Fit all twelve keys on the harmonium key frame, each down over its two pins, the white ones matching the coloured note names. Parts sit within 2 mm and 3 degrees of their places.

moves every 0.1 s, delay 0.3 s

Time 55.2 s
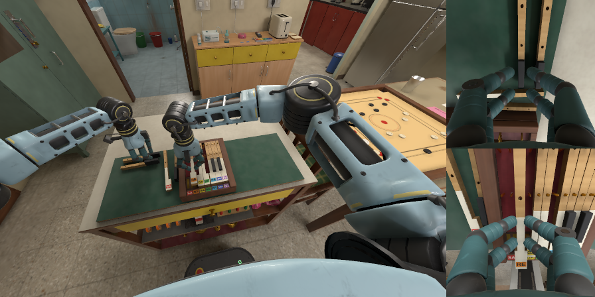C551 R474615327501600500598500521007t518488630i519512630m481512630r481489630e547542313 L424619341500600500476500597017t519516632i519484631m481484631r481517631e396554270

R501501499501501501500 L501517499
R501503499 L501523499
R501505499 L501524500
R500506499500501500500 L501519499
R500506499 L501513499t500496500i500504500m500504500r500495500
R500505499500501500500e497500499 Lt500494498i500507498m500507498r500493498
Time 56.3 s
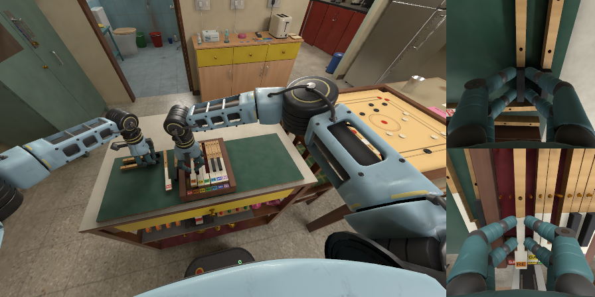C551 R474619327500600500598500519007t518488630i519512630m481512630r481489630e546542313 L424630341500600500477500597010t519513631i519487631m481487631r481513631e397558271

Rt500502500i500497499m500497499r500503499 Lt500497499m500504498r500496498
Rt500499500i500501500m500501500r500499500 Li500504499
R501499499t500497500i500503500m500503500r500497500 Lm500503499r500497499
Rt500495500i500505500m500505500r500496500 Lt500498499
Lt500497499m500504499r500496499
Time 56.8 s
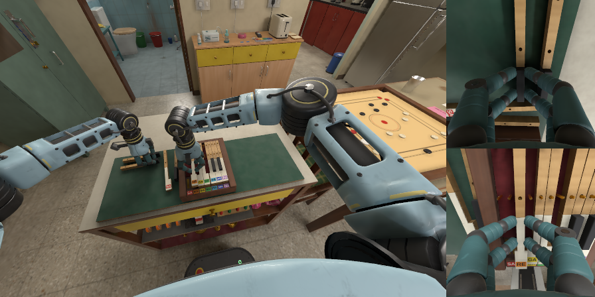C551 R474620327500600499598500520008t518488631i519512630m481512630r481488630e546543313 L424630341500600500477500597009t519512631i519487631m481488631r481512631e397558271

Rr500497500
Rt500498500i500503500m500502500r500497500 Li500505498
hold
Rt500498500m500502500 Li500504498
Rm500501501r500498501 Lt500498499r500497499
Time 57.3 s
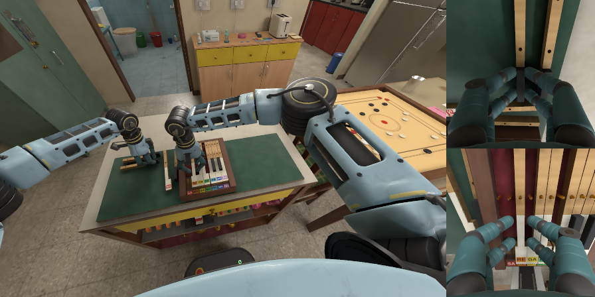C551 R474620327500600499598500520019t518482631i519518631m481518630r481483630e546543313 L424629341500600500476500597009t519512631i519487631m481487631r481512631e397558271

hold
hold
R505494500t500501500i500498500m500498499r500503499 L501493499t500497499i500505498m500505498r500496498
R510487501t500506498i500491497m500490496r500511496 L503484499500502500500t500496499i500506498m500506498r500494498
R523472503t500502500i500497500m500496499r500505499 L512468497500509500500
R538459505t500506498i500490497m500489497r500510497 L524454493501519500500i500507498m500507498r500493498
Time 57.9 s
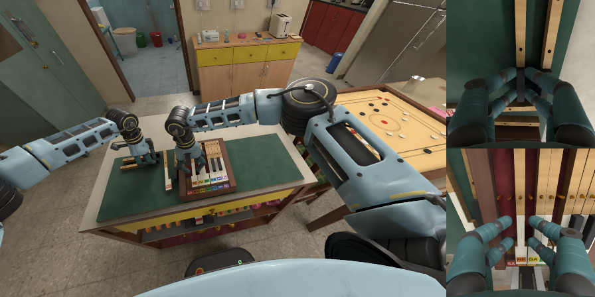C551 R474619327500600499598500520022t518481631i519519631m481519631r481481631e546543313 L424629341500600500477500597009t519512631i519487631m481488631r481513631e397558271

R555453508t500500501i500500501m500500501r500500501 L542449489501535501500m500506498r500494498
R568454510500499500500t500502499i500497499m500498499r500503499 L558454485501548501500i500506498m500505498r500495498e508480509
R575467511t500495501i500506501m500507501r500494501 L569469483501558501500i500504498m500504498r500496498e517485517
R578480511t500485501i500517502m500518502r500482502 L574484481501563502500t500497499i500503499m500503499r500497499
R578492511500500499500t500478501i500525502m500525502r500474502 L575495481501565502500t500498499
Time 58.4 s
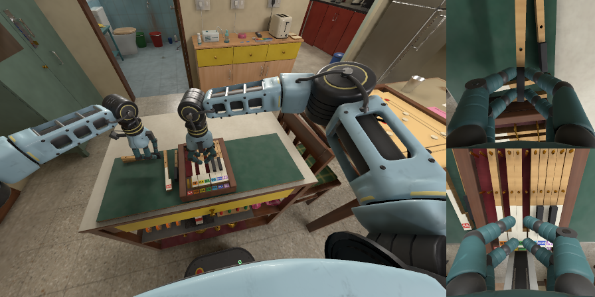C551 R490604330500600499598501520010t518485630i519512629m481511629r481489629e564535314 L435613338500600502510498599009t519512631i519488631m481488631r481512631e397551271

R578497512t500481500i500522501m500522501r500477501 L574500481501564502500
R578499512t500489500 L568505482500559502500
R577499511i500507500m500507500r500493500e554506470 L560510483500551502500
R569500510 L543511487500537501500t500497499i500505498m500505498r500496498
R558500508 L527509492500523500500r500495498
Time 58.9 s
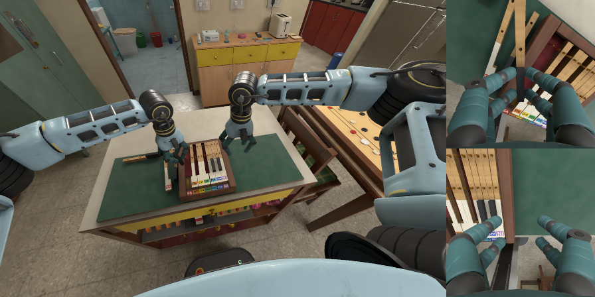C551 R522600336499600500598501520055t518464631i519535631m481535631r481465631e592534305 L465610331498600504585499553009t519512631i519487631m481487631r481513631e407549280

R540500505 L512505496500511499500i500506498
R524500503 Lt500496499m500505498
R511500501 Li500506498m500506498r500494498
R504499500
Lm500505498
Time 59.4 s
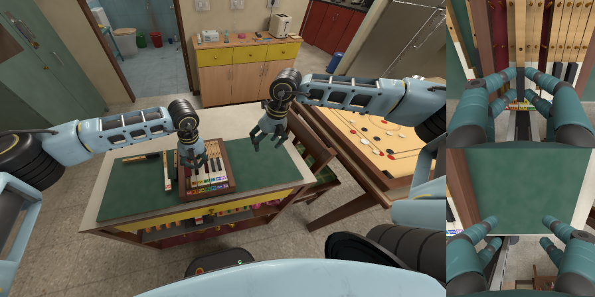C551 R544600339499600500598501521059t518462631i519538631m481538631r481462631e606537295 L477613328499600504598501520009t519512631i519487631m481488631r481512631e414551284

L499499499501500500500i500505498r500495498
Lt500497499m500504499r500496499
Li500504499
Lm500503499r500497499
Lt500498499
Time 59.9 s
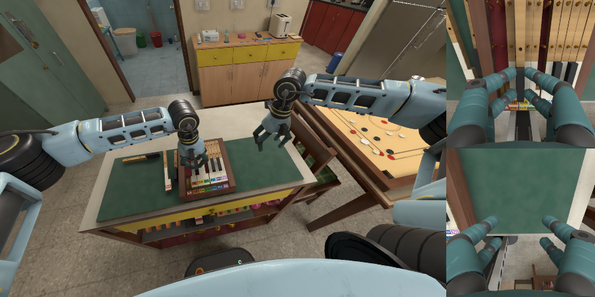C551 R545600339500600499598500521059t518462631i519538631m481538631r481462631e607537295 L477613328499600504598500520009t519512631i519487631m481488631r481512631e414551284

Li500503499
R498499498 L498500498m500502499r500498499
R497499498
Li500504498m500504499r500497499
L499499499t500497499i500505498m500505498r500496498
Li500506498r500495498
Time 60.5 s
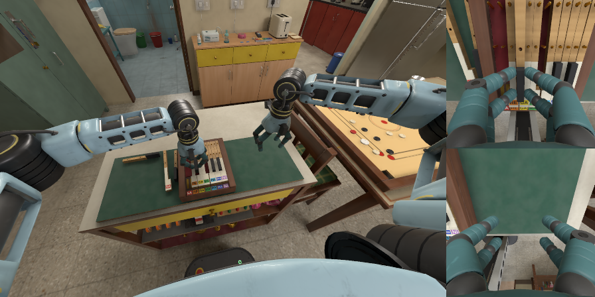C551 R545600339500600500598500521059t518462631i519538631m481538631r481462631e607537295 L477613328499600505598500520009t519512631i519487631m481487631r481513631e413551284

Lt500496499m500505498
Li500506498
L499500499m500505498r500494498
Lr500495498
L499502499500501500500i500505498m500504499r500496499
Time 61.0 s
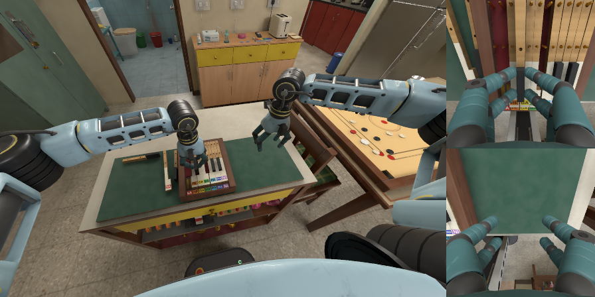C551 R545600339500600499598500521059t518462631i519538631m481538631r481462631e607537295 L477613328499600504598500520009t519512631i519487631m481488631r481513630e413551284

L499503499t500497499
L499504498i500504499m500503499r500497499
L499505499t500498499
L499505499i500503499m500503499
L499506499m500502499r500498499
L500505499
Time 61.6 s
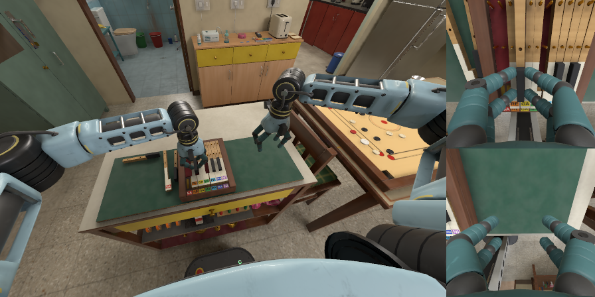C551 R545600339500600499598500521059t518462631i519538631m481538631r481462631e607537295 L476614328499600504598500519009t519512631i519487631m481488631r481513631e413551284

L500505499499500500500i500504498m500503499r500497499
L499504499t500497499i500505498m500504499r500496499
L499505499498500500500i500506498m500505499r500495499
L499506499498500499500t500496498m500505498r500495498
L500507499498500499500
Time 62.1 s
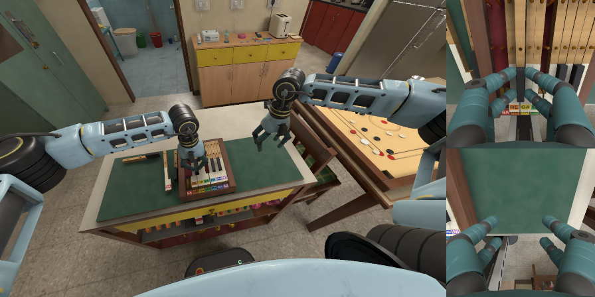C551 R545600339500600500598500521059t518462631i519538631m481538631r481462631e607537295 L477617328499600504598500519009t519512631i519487631m481487631r481513631e414553284

L500506500498500499500t500497499i500505498
Lt500497499i500506498
L499501499t500495499i500508497m500507498r500493498
hold
Lt500495498
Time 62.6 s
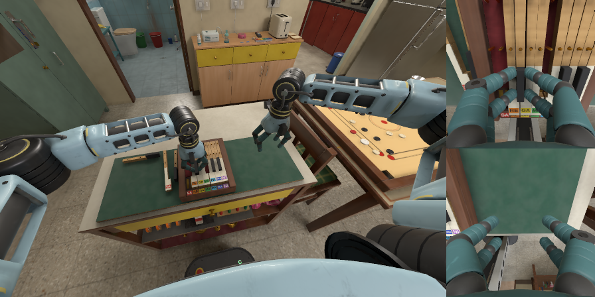C551 R545600339500600500598500521059t518462631i519538631m481538631r481462631e607537295 L477620328500600501598500519009t519512631i519487631m481488631r481512630e415554284

Lt500496498i500507497m500506498r500494498
Lt500497498i500505498m500504498r500496498
Lt500499499i500502499m500501499r500498499
Lt500501500i500499500m500499500r500501500
Lt500503500i500497500m500497500r500503500
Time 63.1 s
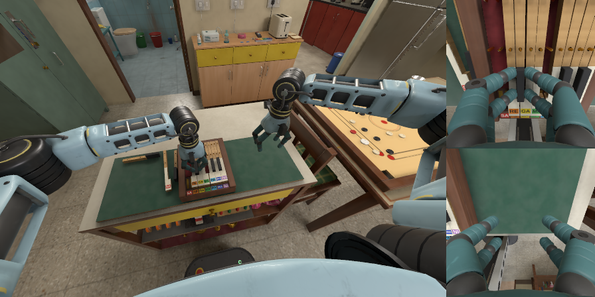C551 R545600339500600500598500521059t518462631i519538631m481538631r481462631e607537295 L476620328500600500598500519008t519512631i519488631m481488631r481512631e414554284

Lt500505500i500495500m500495500r500505500
Lt500507500i500493500m500493500r500507500
L500499499t500505500i500496500
hold
Lm500499500
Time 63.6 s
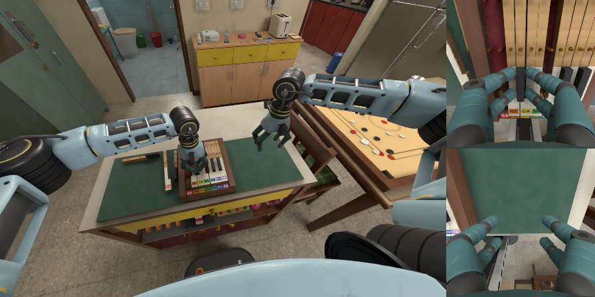C551 R545600339500600499598500521059t518462631i519538631m481538631r481462631e607537295 L476620328500600500598500519016t519516631i519484631m481485631r481515631e414554284

Lr500499500
L499498499r500499500
L499493499500499500500
L497488499500498500500t500497500i500502500m500503500r500498500
L489483503500491500500t500497499i500506498m500506498r500494498
L478481508500482500500t500498500i500502500m500502500r500498500
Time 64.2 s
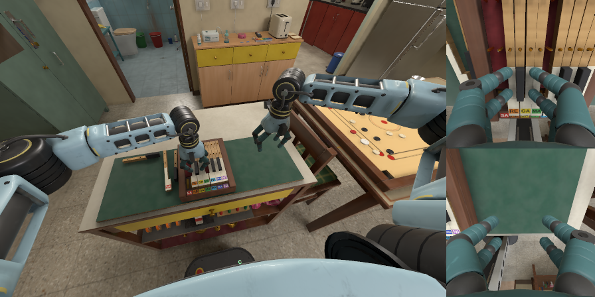C551 R545600339500600499598500521059t518462631i519538631m481538631r481462631e607537295 L477619328500600500598500519023t519520631i519481631m481480631r481519631e414554284

L461488515500467500500t500496499i500507498m500507498r500493498
L445499521500454500500t500500501i500499501m500499501r500501501
L433511526500444500500t500497499i500505499m500505499r500495499
L427519528500438500500t500502501i500497501m500497501r500503501
L424518529500436500500i500497501
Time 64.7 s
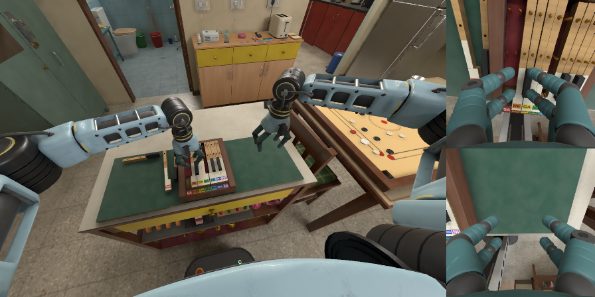C551 R545600339500600500598500521059t518462631i519538631m481538631r481462631e607537295 L468614332500600500590500543014t519516630i519486630m481485630r481515630e409552281

L424512529500436501500t500502501
L429505527501441501500m500498501r500502501
L438501524501447501500
L455500517501461501500
L472500511501475501500
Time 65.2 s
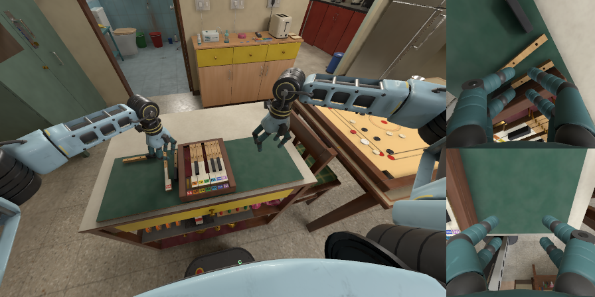C551 R545600339500600500598500521059t518462631i519538631m481538631r481462631e607537295 L438620344500600499523501597018t519517631i519484631m481484631r481516630e403555277

L486499505
hold
L498499500500499500500
hold
hold
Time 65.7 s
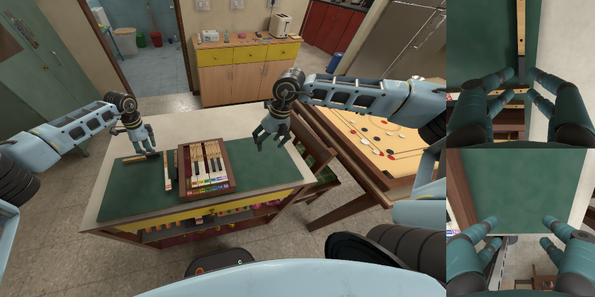C551 R545600339500600500598500521059t518462631i519538631m481538631r481462631e607537295 L423620350500600500478500598018t519517631i519483631m481483631r481517631e403555277

hold
L501508498
L501517498
L500523498
L500524499
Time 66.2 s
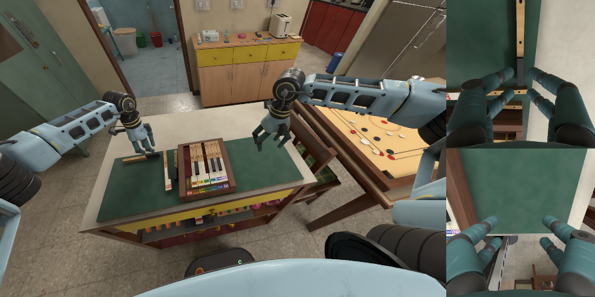C551 R545600339500600500598500521059t518462631i519538631m481538631r481462631e607537295 L423620351500600500478500597018t519517631i519483631m481483631r481517631e403555277

L500519499
L501513498t500495500i500505500m500505500r500495500
L500506499t500494498i500509497m500510497r500490497
Lt500496500i500504500m500505500r500495500
Lt500493497i500510496m500511496r500490496
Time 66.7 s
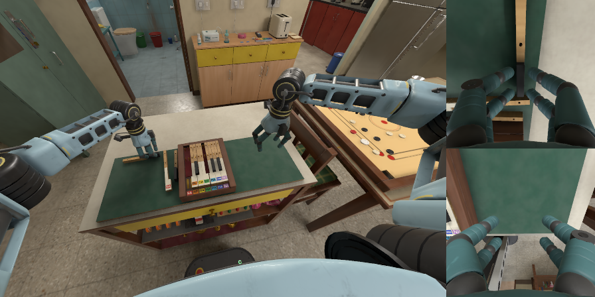C551 R545600339500600500598500521059t518462631i519538631m481538631r481462631e607537295 L423629350500600500478500598017t519516631i519484631m481483631r481517631e405559277

Lt500489496i500516493m500516493r500484493
Lm500517492r500483492
Lt500491496i500514493m500514493r500485493
L500499498t500492497i500513494m500513494r500487494
L500498498t500493497i500512495
L500494498
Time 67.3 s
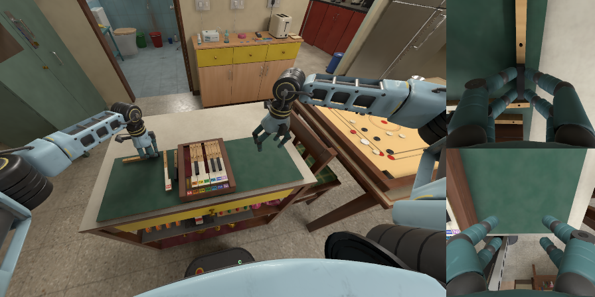C551 R545600339500600499598500521059t518462631i519538631m481538631r481462631e607537295 L423630351500600500478500597007t519511630i519488630m481489630r481512630e405559277

L502487498500501500500m500512494
L509472496501506500500m500512495r500488495e496485500
L519459492501514500500
L537452486501526500500
L552454480501537501500
L565466477501546501500
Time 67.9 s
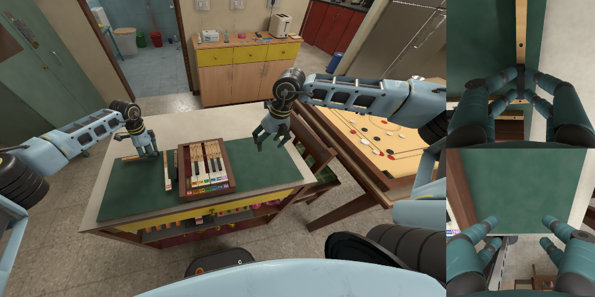C551 R545600339500600499598500521059t518462631i519538631m481538631r481462631e607537295 L425624350500600500481500598007t519512630i519488630m481488630r481512630e403555276

L572480474500551501500
L575491473500554501500
L576497473500555501500
L575500473501555501500
L574502473501553501500
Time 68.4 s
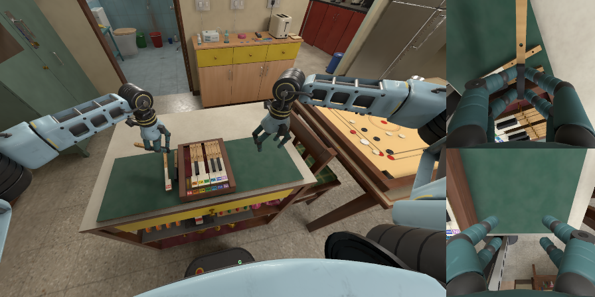C551 R545600339500600499598500521059t518462631i519538631m481538631r481462631e607537295 L448610342499600502538498593007t519512630i519488630m481488630r481512630e405550279

L567506475501548501500
L557510478500541501500
L540510484500529501500
L524508490500518500500
hold
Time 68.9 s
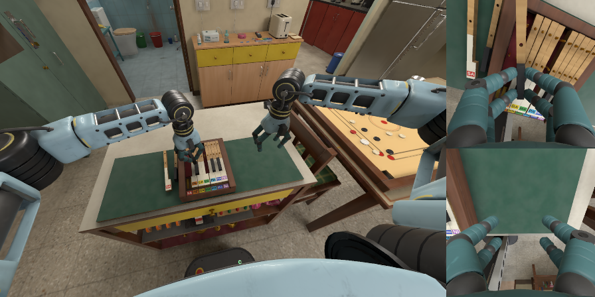C551 R545600339500600499598500521059t518462631i519538631m481538631r481462631e607537295 L478611332499600504591500541007t519512630i519488630m481488630r481512630e418551286

L503502497
hold
hold
hold
hold
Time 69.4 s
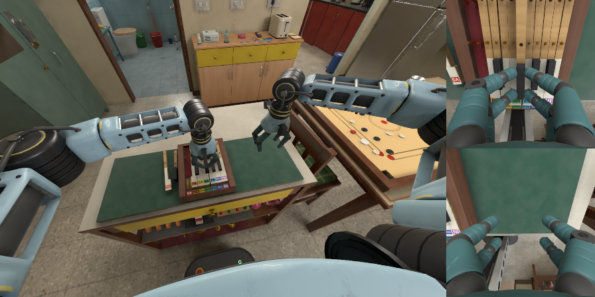C551 R545600339500600499598500521059t518462631i519538631m481538631r481462631e607537295 L487614329499600504598500521007t519512630i519488630m481488630r481512630e421552287

L499501499501500500500
L499502499
L499504499
L499505499
L499505499
L499505499
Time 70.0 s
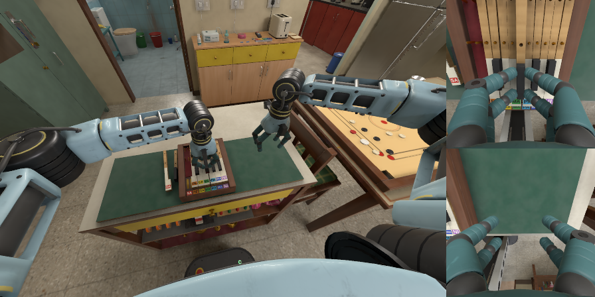C551 R545600339500600499598500521059t518462631i519538631m481538631r481462631e607537295 L487614329499600505598500521007t519512630i519488630m481488630r481512630e421552287

L499505499
L499504499498500500500
L499503500496500499500
L500502500496500499500
hold
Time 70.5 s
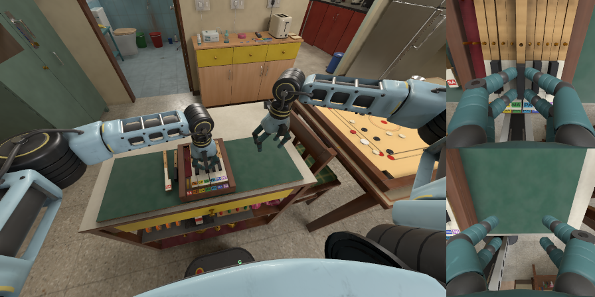C551 R545600339500600500598500521059t518462631i519538631m481538631r481462631e607537295 L486617329499600504598500521007t519512630i519488630m481488630r481512630e422553287

hold
L499499499
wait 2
Lt500497499i500506498m500507498r500494498
Lt500499500i500499500m500501500r500501500
Lt500502500i500498500m500498500r500502500
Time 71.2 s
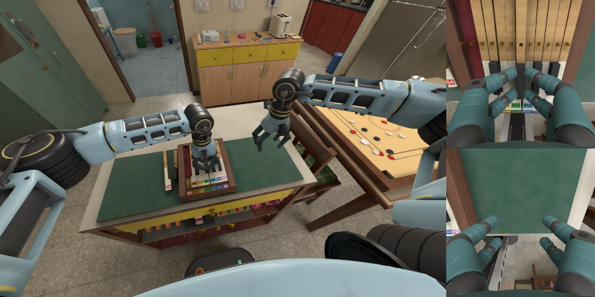C551 R545600339500600500598500521059t518462631i519538631m481538631r481462631e607537295 L487617329500600500598500521007t519512630i519488630m481488630r481512630e422554287

Lt500504500i500496500m500496500r500504500
Lt500504500i500496500m500496500r500504500
Li500497500
Lt500503500i500497500m500497500r500503500
Lm500497500
Lt500502500r500502500
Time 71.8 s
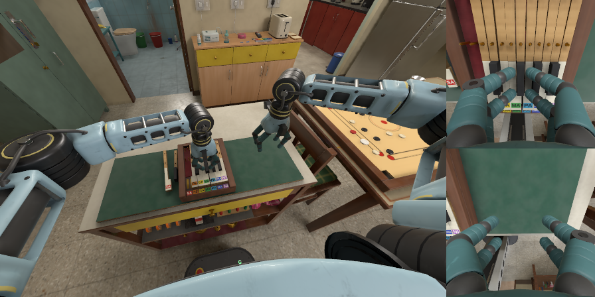C551 R545600339500600499598500521059t518462631i519538631m481538631r481462631e607537295 L487617329500600501598500521016t519516630i519484630m481484631r481516631e422554287

L499498499i500499500
L498497499500498500500
L496495499500496500500
L488494499500488500500i500502499m500503499r500498499
L476494500500476500500t500495498i500509497m500510497r500490497
L463495500500462500500t500499500i500503499m500504499r500497499
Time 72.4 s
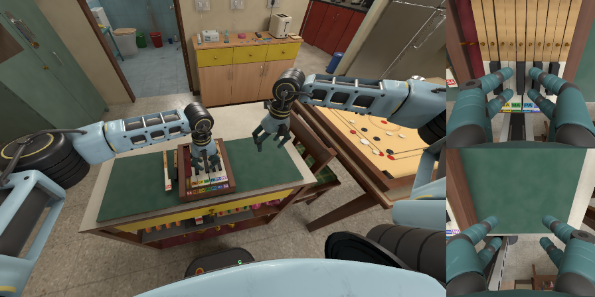C551 R545600339500600499598500521059t518462631i519538631m481538631r481462631e607537295 L486617329500600500598500522021t519518630i519482630m481481631r481519631e422554287

L453497501500451500500t500494498i500510497m500510497r500490497
L446499501500444500500t500501502i500496502m500496502r500504502e466497483
L443501501500441500500t500499500i500502500m500503500r500497500
L442506501500439500500t500503502i500494503m500494503r500506503
L442513501499439500500
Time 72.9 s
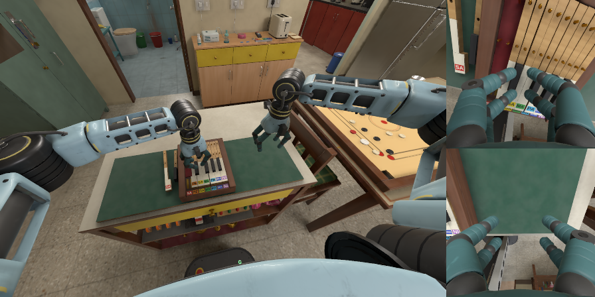C551 R545600339500600499598500521059t518462631i519538631m481538631r481462631e607537295 L474615330500600501578500563011t519515629i519488628m481489629r481512629e411553282

L445516501499442500500m500495501r500504501
L451515501500448500500
L462511500500459500500i500499500
L475506500500473501500
L487502500500486501500
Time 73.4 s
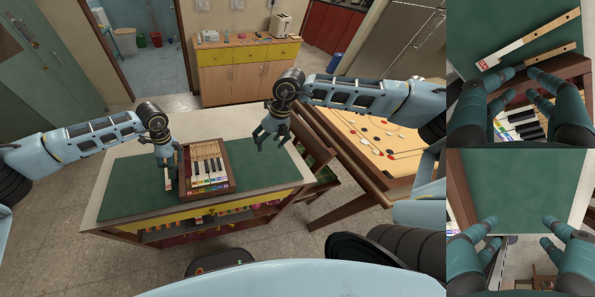C551 R545600339500600500598500521059t518462631i519538631m481538631r481462631e607537295 L450619331500600500503500600018t519517631i519484631m481484631r481516631e398554273

L494500500500494501500
L498499499500498500500
hold
hold
hold
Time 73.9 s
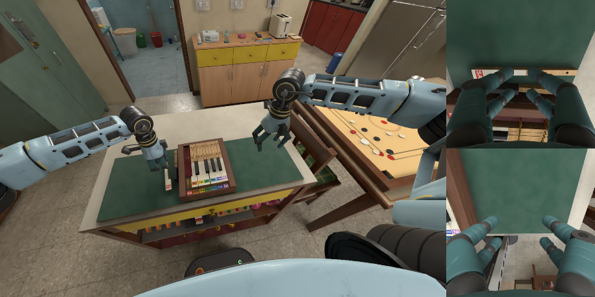C551 R545600339500600500598500521059t518462631i519538631m481538631r481462631e607537295 L442621331500600500471500596018t519517631i519483631m481483631r481517631e396555271

hold
hold
L501500499
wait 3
L500510499
L500521499
L499530499
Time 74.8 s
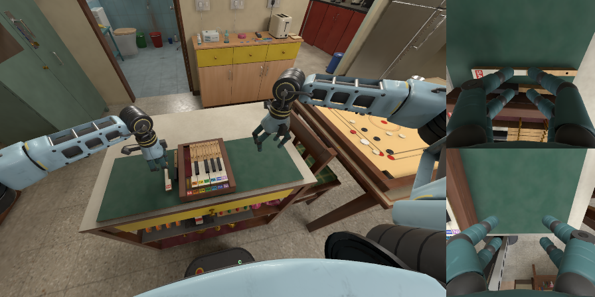C551 R545600339500600500598500521059t518462631i519538631m481538631r481462631e607537295 L442621331500600500471500596018t519517631i519483631m481483631r481517631e396555271

L499531499
L500524499
L500515499
L499507498
L496503497
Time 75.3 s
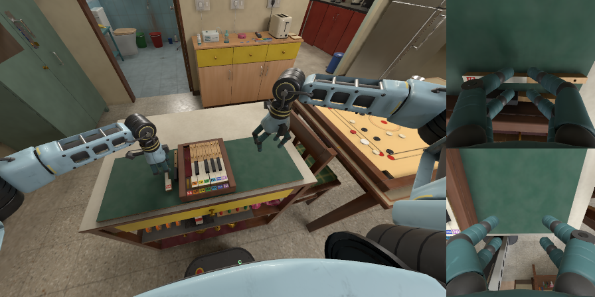C551 R545600339500600500598500521059t518462631i519538631m481538631r481462631e607537295 L442631331500600500471500596018t519517631i519483631m481483631r481517631e397559271

L492500497
L490500496
L490500496
L492499497
L497497498
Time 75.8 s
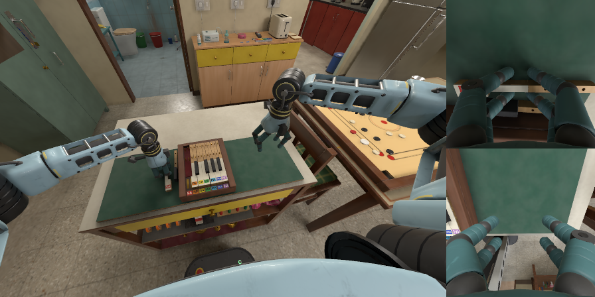C551 R545600339500600500598500521059t518462631i519538631m481538631r481462631e607537295 L440634331500600500471500596018t519517631i519483631m481483631r481517631e396560270

L501494500
L503490500500502500500
L502486499500507500500
L501478497500517500500
L501472496500528500500e497484500
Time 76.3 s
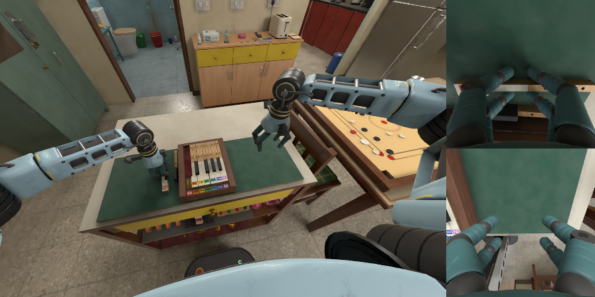C551 R545600339500600499598500521059t518462631i519538631m481538631r481462631e607537295 L439633330500600500471500596018t519517631i519483631m481483631r481517631e395559269

L501475496500541500500
L501484495500550500500
L501493495500556500500
L501497495500558500500
L501499495500559500500
